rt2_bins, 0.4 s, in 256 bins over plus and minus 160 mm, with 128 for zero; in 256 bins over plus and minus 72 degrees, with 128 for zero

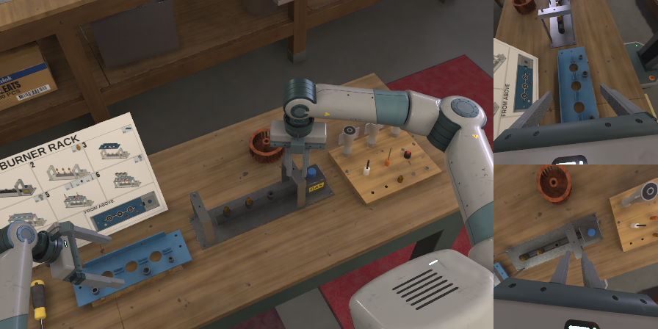R 645 -139 152, 1 0 -100, -50 -86 -1, 28. L 647 375 81, 0 -56 -83, -100 1 0, 120. Base. Camera -32 235 1162, 58 -21 -78, -41 -91 -6

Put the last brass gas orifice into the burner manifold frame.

0 106 39 119 128 129 181 194 128 128 128 128 128 128 16 128 128 128
